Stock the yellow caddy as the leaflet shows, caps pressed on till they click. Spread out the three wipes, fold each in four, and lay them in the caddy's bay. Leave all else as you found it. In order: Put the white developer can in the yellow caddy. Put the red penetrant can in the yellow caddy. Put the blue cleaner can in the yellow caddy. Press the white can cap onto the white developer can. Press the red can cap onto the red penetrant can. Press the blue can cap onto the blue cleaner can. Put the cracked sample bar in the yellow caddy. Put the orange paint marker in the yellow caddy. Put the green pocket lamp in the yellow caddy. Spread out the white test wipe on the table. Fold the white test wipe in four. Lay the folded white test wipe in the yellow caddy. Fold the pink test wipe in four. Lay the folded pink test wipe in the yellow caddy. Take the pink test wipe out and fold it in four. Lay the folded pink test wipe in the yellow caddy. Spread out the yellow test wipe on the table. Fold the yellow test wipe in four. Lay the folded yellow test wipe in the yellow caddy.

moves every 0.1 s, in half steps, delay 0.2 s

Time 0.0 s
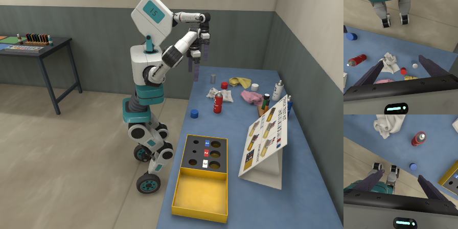C535 R532663592500600500520500402128e500605525 L553657659500600500480500598128e499603709

hold
B505500502
B517500507
B533500513
B546501517
B552501520
B551501520
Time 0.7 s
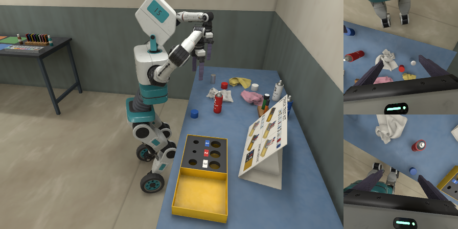C535 R545663598500600500523500403128e516605529 L564657665500600500477500597128e508603714

B543501517
B530500511
B514500505
hold
hold
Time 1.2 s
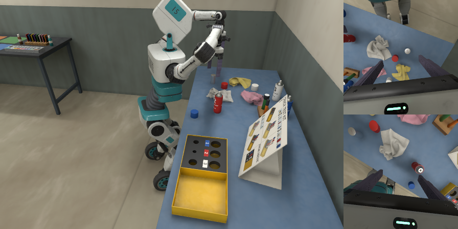C535 R567663608500600500528500404128e541605538 L582657676499600500472500596128e523603721

hold
hold
hold
hold
L492500509500498500500
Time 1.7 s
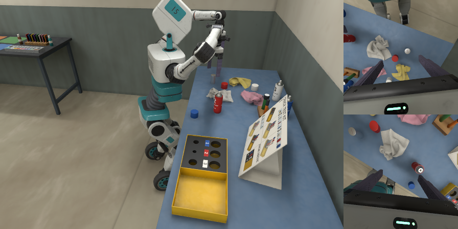C535 R566663608500600500528500404128e540605538 L581657676500600500472500596128e523603721

L482502522
L471504538500496500500
L462504550500494500500
L454504559500492500500
L451504564500490500500e447498559
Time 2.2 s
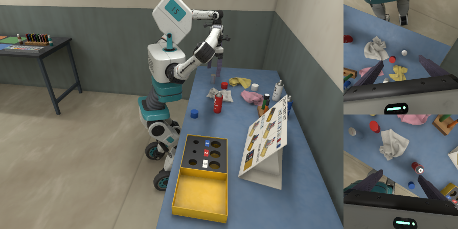C535 R566663608500600500528500404128e541605537 L575658683500600500469500595128e517602730

L448504565499490502500e443500557
L448504565501492503500e447506555
L447506567502492501500e445512554
L449506568502490501500e444518553
L450504566499490502500e444522548
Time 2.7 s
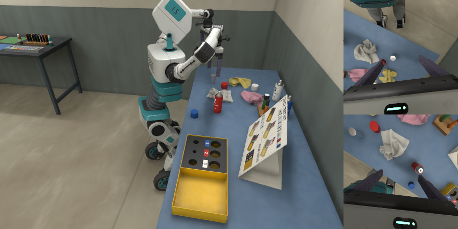C535 R566663608500600500528500404128e541605537 L563659699500600500462500592128e505603743

L448504565499492502500e443524546
L448506565502492501500e444526544
L447506567502492501500e444530541
L449506568502490501500
L450504566501490503500
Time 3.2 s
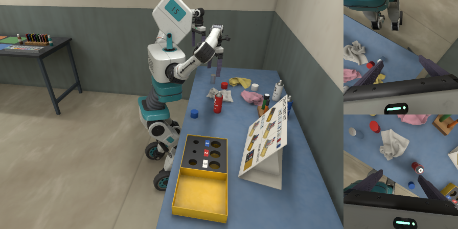C535 R566663608500600500528500404128e541605537 L547661719501600500453501588128e485611760

L449504563501492503500
L449506563502492501500
L454504559502492501500e453540521
L462504550502494501500
L475502534502496501500
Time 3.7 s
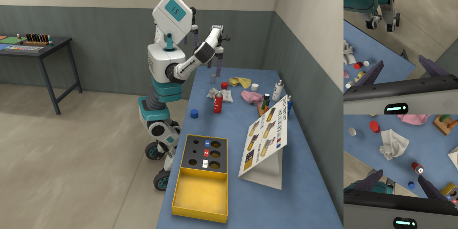C535 R566663608500600500528500404128e541605537 L533662737501600499446501584128e471624769

L486502520
L493500508
hold
L500500500500498500500
hold
